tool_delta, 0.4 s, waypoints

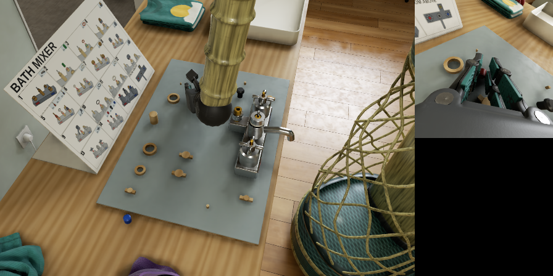R -37 752 790, -24 53 81, 96 1 28, 16. Camera 797, 0 78 63, 100 0 0

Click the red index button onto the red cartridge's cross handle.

R516502474501493495484
